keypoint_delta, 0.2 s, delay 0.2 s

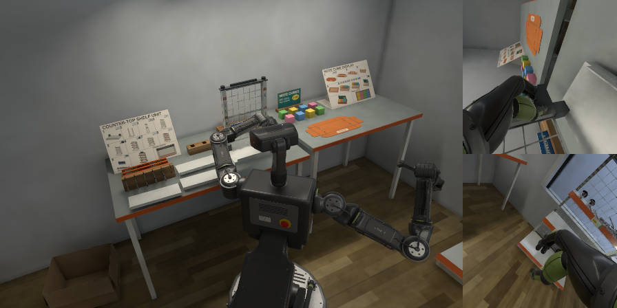R 773 931 1060, 7 100 5, 78 -8 63, 42, tips 15 18 124, 24 75 125, 6 75 125, -10 40 66, -21 39 59. L 163 942 1746, -23 74 64, -93 1 -36, 0, tips 15 -39 125, 24 -54 126, 6 -53 126, -10 -42 56, -22 -42 51. Base. Camera 1798, -4 53 85, 100 7 0

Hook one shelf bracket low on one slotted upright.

R500500501500500499500500499t500499500m500501500r500500500l500500500 L500502501477500491522500508t500512500i500489500m500487500r500501506l500501504 B500500500
